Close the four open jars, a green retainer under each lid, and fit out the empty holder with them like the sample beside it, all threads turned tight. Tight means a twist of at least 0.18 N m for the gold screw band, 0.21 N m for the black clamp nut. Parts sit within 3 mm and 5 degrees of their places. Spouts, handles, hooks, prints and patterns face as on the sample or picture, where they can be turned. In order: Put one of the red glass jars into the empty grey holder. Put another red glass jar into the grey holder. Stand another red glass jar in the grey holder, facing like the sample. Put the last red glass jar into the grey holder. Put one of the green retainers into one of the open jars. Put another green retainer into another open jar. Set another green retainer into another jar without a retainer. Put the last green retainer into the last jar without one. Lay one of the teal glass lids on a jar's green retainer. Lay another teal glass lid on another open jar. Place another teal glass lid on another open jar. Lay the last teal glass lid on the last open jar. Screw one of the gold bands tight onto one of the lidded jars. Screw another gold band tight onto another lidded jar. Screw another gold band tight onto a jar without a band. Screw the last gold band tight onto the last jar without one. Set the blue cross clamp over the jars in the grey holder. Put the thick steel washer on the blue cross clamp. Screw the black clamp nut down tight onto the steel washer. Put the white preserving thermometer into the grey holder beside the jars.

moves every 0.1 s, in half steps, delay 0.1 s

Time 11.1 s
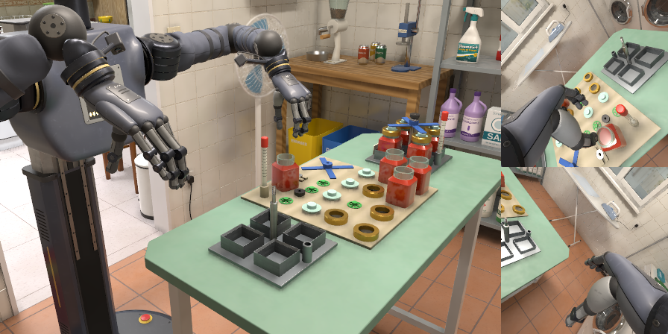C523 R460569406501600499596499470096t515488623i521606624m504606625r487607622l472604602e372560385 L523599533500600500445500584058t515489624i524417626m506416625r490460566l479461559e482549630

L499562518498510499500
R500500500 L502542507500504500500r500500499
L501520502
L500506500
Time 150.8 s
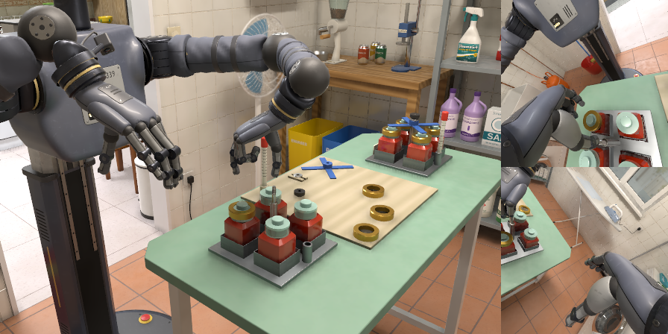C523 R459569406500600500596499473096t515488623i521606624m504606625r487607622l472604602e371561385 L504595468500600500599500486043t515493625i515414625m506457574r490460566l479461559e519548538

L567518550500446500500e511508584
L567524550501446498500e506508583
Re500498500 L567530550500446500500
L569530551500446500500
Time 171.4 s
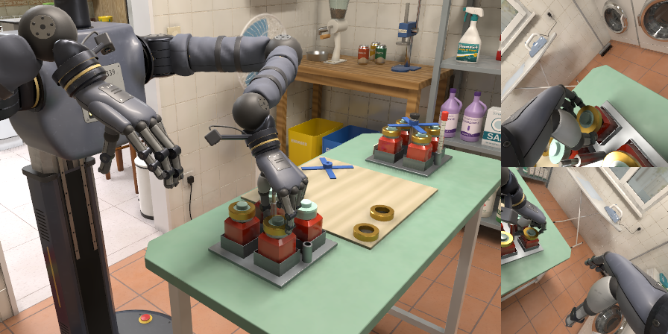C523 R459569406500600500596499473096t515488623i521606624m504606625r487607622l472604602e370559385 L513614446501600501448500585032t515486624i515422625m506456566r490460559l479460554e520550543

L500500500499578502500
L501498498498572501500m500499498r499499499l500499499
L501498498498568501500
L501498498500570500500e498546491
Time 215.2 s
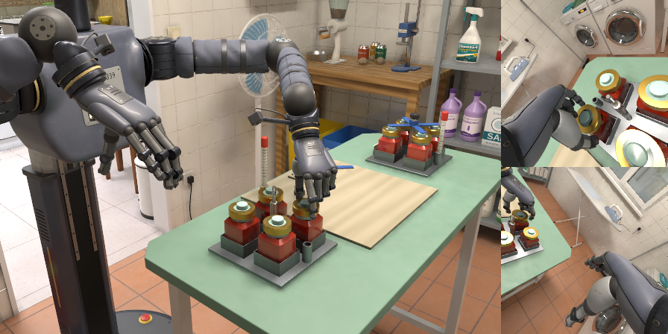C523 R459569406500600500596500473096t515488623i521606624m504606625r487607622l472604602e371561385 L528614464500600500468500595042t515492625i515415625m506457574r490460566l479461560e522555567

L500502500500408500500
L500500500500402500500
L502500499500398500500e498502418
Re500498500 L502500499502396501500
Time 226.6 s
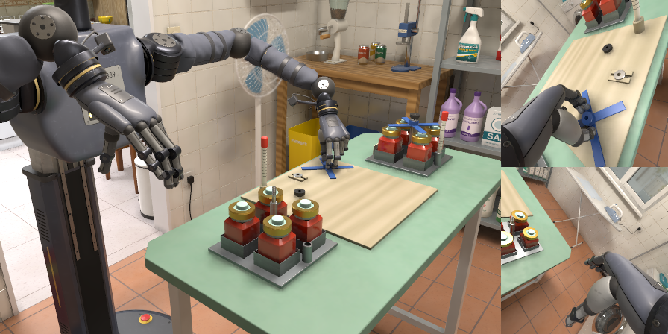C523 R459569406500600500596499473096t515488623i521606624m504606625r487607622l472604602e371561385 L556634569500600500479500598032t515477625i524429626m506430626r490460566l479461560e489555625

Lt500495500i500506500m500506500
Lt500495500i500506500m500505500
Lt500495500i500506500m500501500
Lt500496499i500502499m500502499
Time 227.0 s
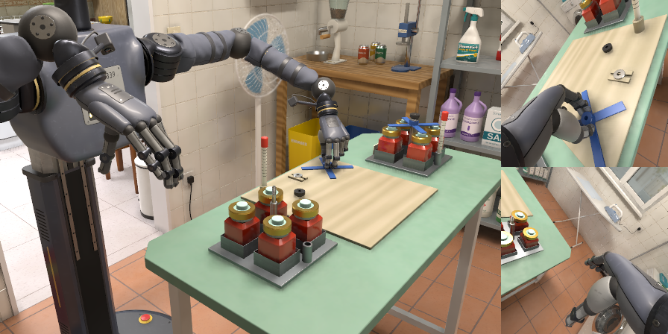C523 R459569406500600500596499473096t515488623i521606624m504606625r487607622l472604602e371561385 L556634569500600500479500598022t515472625i524436626m506435626r490460566l479461560e489555625

L500502500t501489496i499504498m500505497r500499498l500500498
Lt501484495i499507498m500508497r500500497
Lt501488496i499506498m500506497l501500497
Lm500506498r500500497
L500498500t501488497i499506498m499507498r500500497l501499497
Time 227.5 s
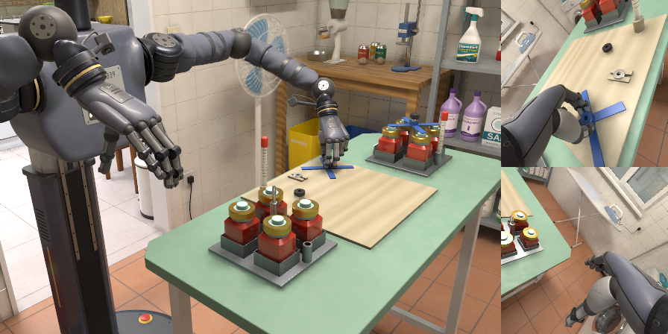C523 R459569406500600500596499473096t515488623i521606624m504606625r487607622l472604602e371561385 L556634569500600500479500598020t516471624i524437625m507435625r490460563l479461557e489555625

L500494500t501487496r500500497
L500486500r500500497l500500498
L499466498t501486496r500499497l500500498
L494444490i499507498l500500498
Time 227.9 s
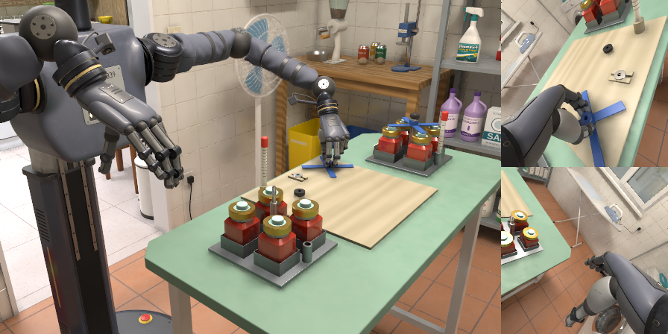C523 R459569406500600500596500473096t515488623i521606624m504606625r487607622l472604602e371561385 L556631569500600500479500598019t516470624i524437625m506436625r490460559l479460554e488554625

L489426474t501485496m500508497r500499498l500499498
L482418455t501483495i498508498r500499498
L474420438m500509497l500499499
L470426429r499499499l500499499
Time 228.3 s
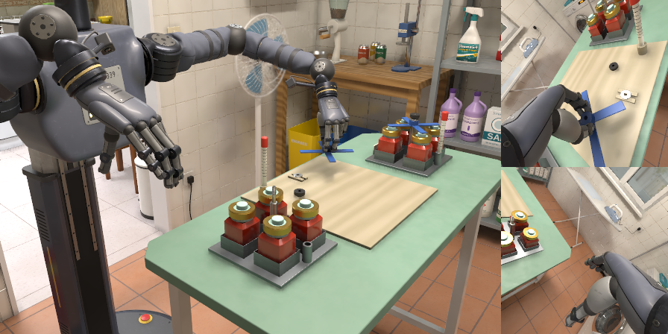C523 R459569406500600500596500473096t515488623i521606624m504606625r487607622l472604602e371561385 L553616562500600500479500598019t516470624i524437625m506435625r490459557l478459552e486552627

L467430424r499499499
L466432422
L467438420500498500500
L464446415
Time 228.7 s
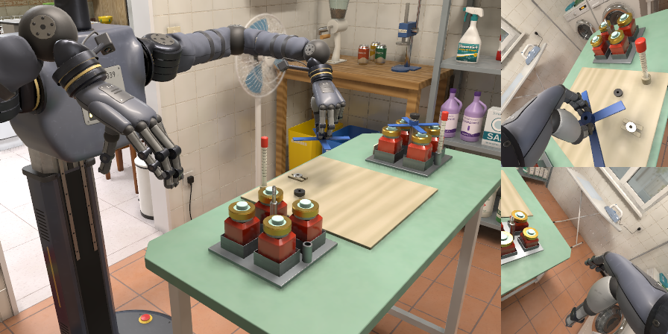C523 R459569406500600500596500473096t515488623i521606624m504606625r487607622l472604602e371561385 L546602545500600500479500598019t515470624i523437625m506436626r490458556l478458551e488552626

L461462410
L461478404e546510463
Re496496499 L460492401499498502500e548506455
L458498401
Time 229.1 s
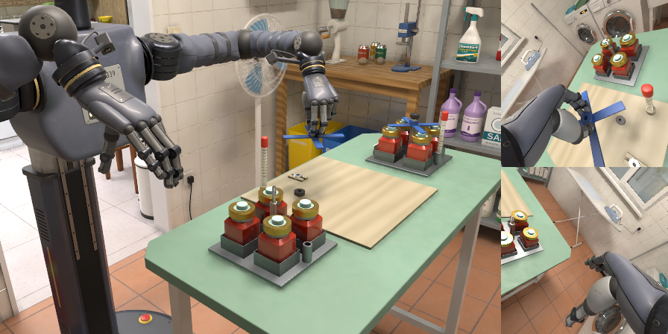C523 R459569406500600500596500473096t515488623i521606624m504606625r487607622l472604602e371560385 L538595525500600500478500598019t515470624i523437625m506436626r490458556l478458551e496555619

L457498403
L457498403
L458498401498498499500
L460498401e548508418
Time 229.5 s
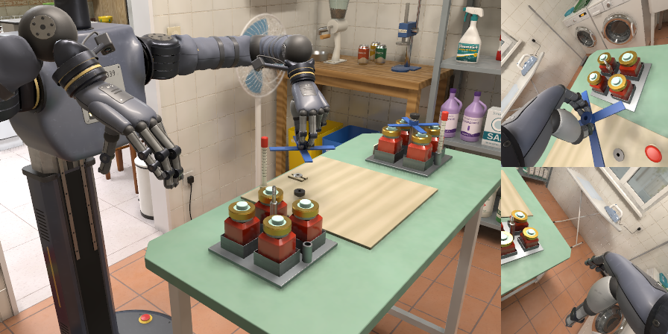C523 R459569406500600500596500473096t515488623i521606624m504606625r487607622l472604602e371560385 L529595504500600500477500597019t515470624i523437625m506436626r490458556l478458551e507557607

L457498403e544500417
L457498403500498500500e540506410
L457500403e535506400
L459500403e528500400
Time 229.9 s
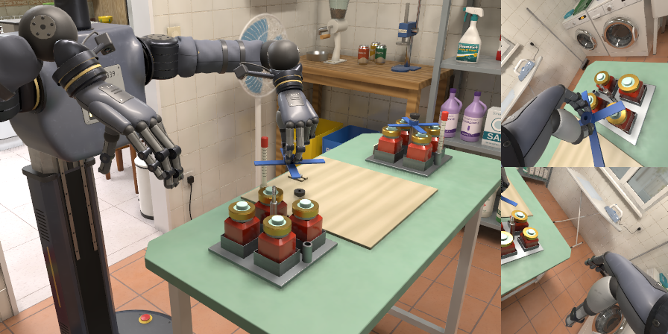C523 R459569406500600500596499473096t515488623i521606624m504606625r487607622l472604602e371560385 L520594482500600500476500597019t515470624i523436625m506436626r490458556l478458551e517559588

L464500415e520502414
L470502431
L481506457
L491510479
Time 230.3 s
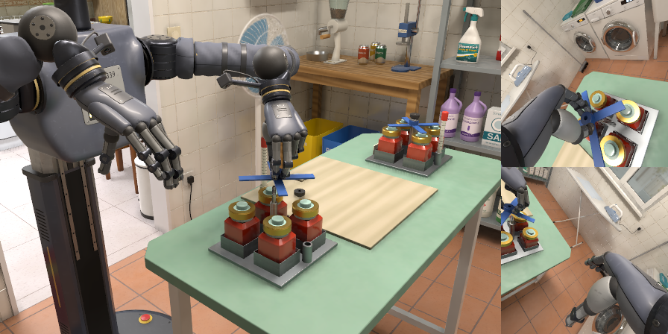C523 R459569406500600500596500473096t515488623i521606624m504606625r487607622l472604602e371560385 L512595465500600500476500597019t516470624i523436626m506436626r490458556l478458551e521559568

L496508493
hold
L499500502
Lt500484495m500509496r500499500
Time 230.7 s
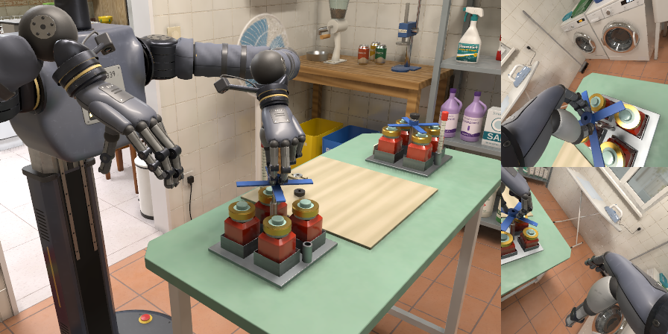C523 R459569406500600500596499473096t515488623i521606624m504606625r487607622l472604602e371560385 L512597463500600500476500597019t515470624i523436625m506436626r490458556l478458551e521560565

hold
hold
hold
L500498500500498500500
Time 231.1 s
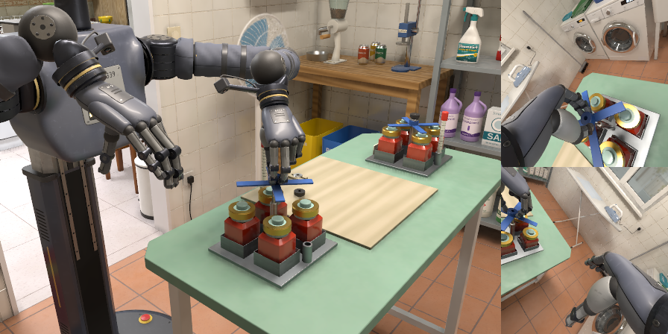C523 R459569406500600500596500473096t515488623i521606624m504606625r487607622l472604602e371560385 L512597463500600500476500597019t515470624i523437625m506436625r490457556l478458551e521560565

hold
L499498502
hold
hold
L498500501499500498500
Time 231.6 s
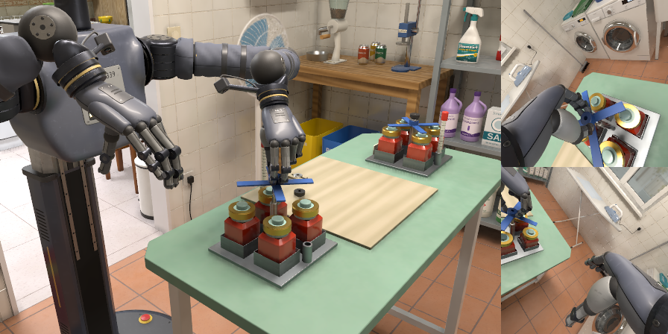C523 R459569406500600500596500473096t515488623i521606624m504606625r487607622l472604602e371560385 L512597463500600500475500597019t515470624i523437625m506436625r490457556l478458551e521560565

L495504503497500497500
L495504503496500499500
L499504502
L502504501
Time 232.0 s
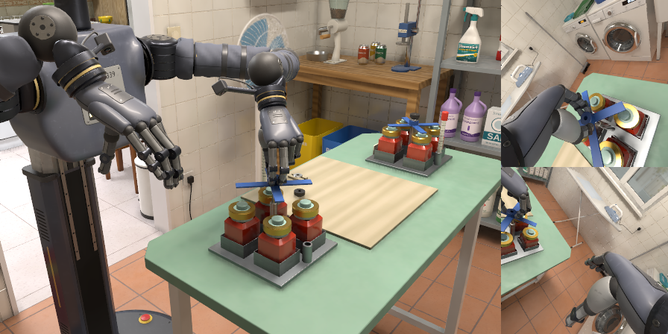C523 R459569406500600500596500473096t515488623i521606624m504606625r487607622l472604602e371560385 L511598464501600498475502597019t515470624i523437625m506436625r490457556l478458551e521561567

L500506500
L500504500
L499504502
hold
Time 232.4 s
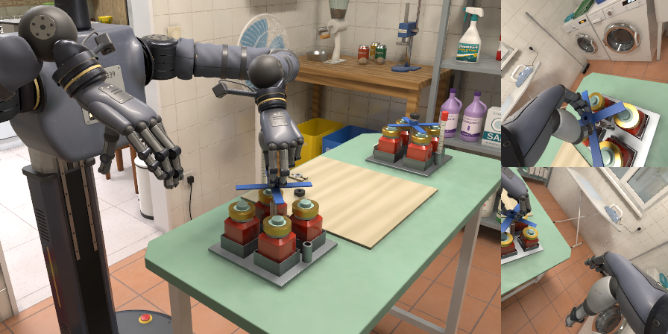C523 R459569406500600500596500473096t515488623i521606624m504606625r487607622l472604602e371560385 L511599464501600498475502597019t515470624i523437625m506436625r490457556l478458551e521562567

hold
hold
L500502500
L500506500
L500510500
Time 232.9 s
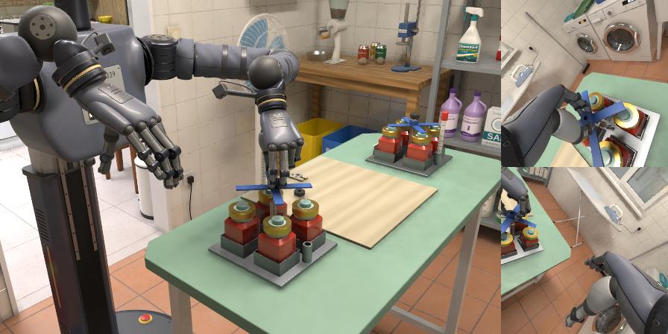C523 R459569406500600500596499473096t515488623i521606624m504606625r487607622l472604602e371560385 L511599464501600498475502597019t515470624i523437625m506436625r490457556l478458551e521562567

L499512502
L499514502
L499514502
L500514500
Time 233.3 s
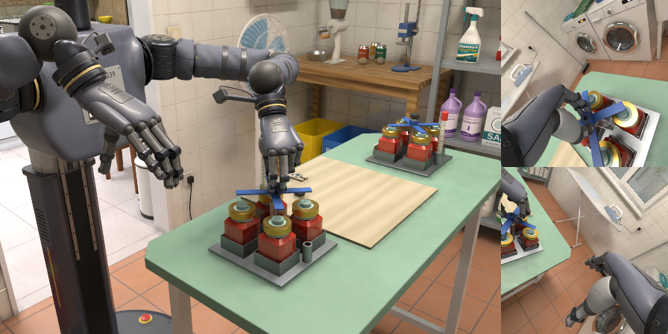C523 R459569406500600500596500473096t515488623i521606624m504606625r487607622l472604602e371560385 L511602464501600498475502597019t515470624i523437625m506435625r490457556l478458551e521564567

L500514500
L499514502
L499512502
L500510500
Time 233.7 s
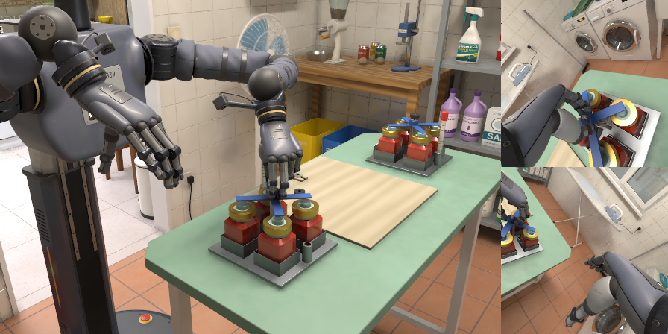C523 R459569406500600500596500473096t515488623i521606624m504606625r487607622l472604602e371560385 L511606464501600498475502597019t515470624i523437625m506435625r490457556l478458551e521565567

L500508500
hold
L499502502t501488497i499506498m500507497
L499500502t500496499i500502499m500502499
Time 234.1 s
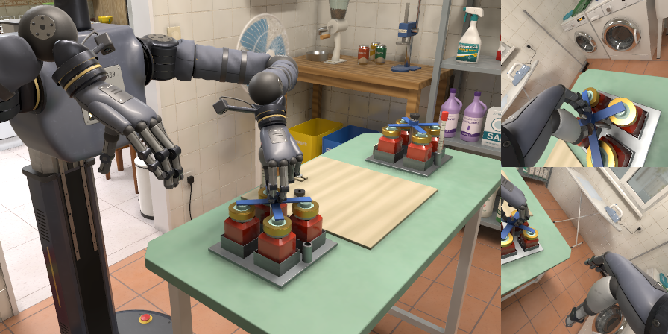C523 R459569406500600500596499473096t515488623i521606624m504606625r487607622l472604602e371560385 L511607464501600498475503597019t515470624i523437625m506435625r490457556l478458551e521566567

L499498502t500501500i500499500m500499500
Lt500502500i500498500m500498500
Lt500503500i500497500m500497500
Lt500504500i500496500m500496500
Lt500505500i500494500m500495500r500502503l500501501
Lt500504500r500503504l501502505
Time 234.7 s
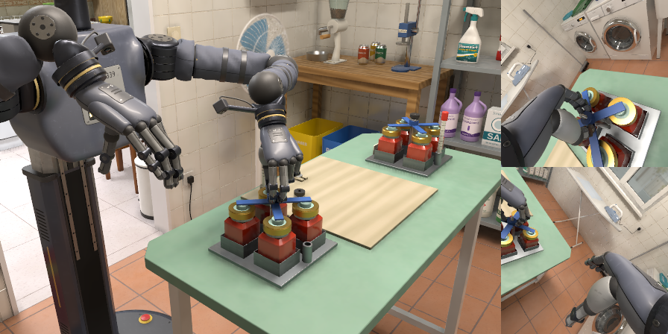C523 R459569406500600500596499473096t515488623i521606624m504606625r487607622l472604602e371560385 L511607464501600498475502597027t515474624i524433625m506431626r490457556l478458551e521566567

Lt500503500r500502507l500501504
Ll500501503
L500494500502500501500r500500504l500500502
L500488500504500501500
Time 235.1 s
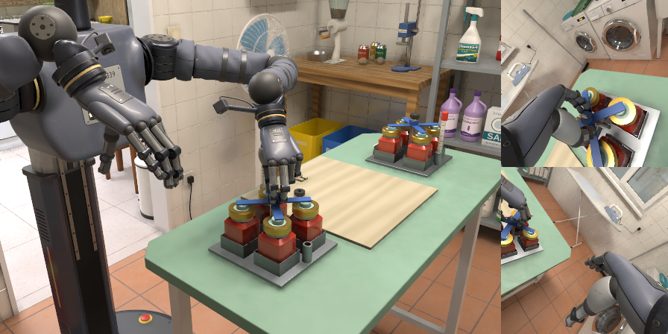C523 R459569406500600500596499473096t515488623i521606624m504606625r487607622l472604602e371560385 L511607464501600498475502597035t515478624i524428626m506428626r490460563l478460555e521566567

L501474498r500500502l501500502
L501460498
L500460500l500500502
L498474501r500500501l500500502e501482496
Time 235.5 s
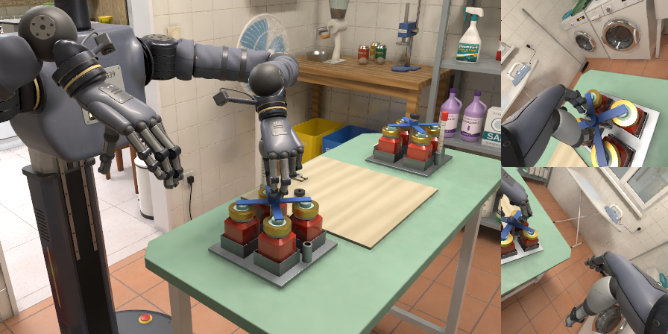C523 R459569406500600500596500473096t515488623i521606624m504606625r487607622l472604602e371560385 L511602464500600499475501597035t515478624i524428626m506428626r490460565l479460558e521563566

L500486500e501484496
L500496500
hold
hold
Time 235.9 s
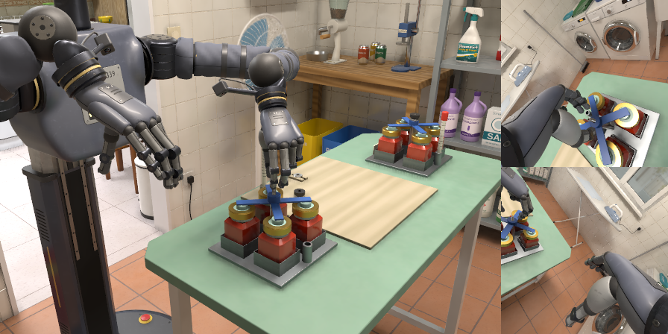C523 R459569406500600500596500473096t515488623i521606624m504606625r487607622l472604602e371560385 L511598464500600500475500597035t515478624i524428626m506428626r490460566l478460559e521561566

hold
Lt500502501i500497501m500502499
Lt500510502i498488502m499514491
Lt500522501i496477501m499525474
Lt501528499i494475499m500523461
